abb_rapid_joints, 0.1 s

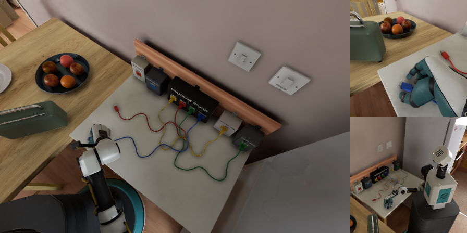R joints -18 15 127 30 -58 31, 374 -185 21, 12 58 -81, 98 -21 0, 21, tips 15 21 124, 15 71 126, 7 43 74, -10 40 66, -21 39 60. Torso joints 353. Base. Camera 66 -440 787, 38 -17 -91, -27 -96 7
MoveAbsJ [-18.4,15.3,126.9,29.8,-58.0,31.5], vmax, fine, tool0;
g_MoveTo 20.9;
Set_thumb [14.9,21.3,124.5];
Set_index [15.1,71.1,125.8];
Set_middle [6.6,43.4,73.8];
Set_ring [-9.6,40.3,65.8];
Set_little [-21.1,39.2,59.6];
Set_torso [353.3];
Set_base [0.0,0.0,0.0];

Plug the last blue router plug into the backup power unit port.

MoveAbsJ [-18.4,14.8,125.8,29.8,-57.1,30.5], vmax, fine, tool0;
g_MoveTo 14.6;
Set_thumb [14.9,25.3,124.5];
Set_index [15.1,64.6,125.8];
Set_middle [6.6,43.4,73.9];
Set_ring [-9.6,40.3,66.0];
Set_little [-20.8,39.3,59.6];
Set_base [0.2,-0.1,0.0];
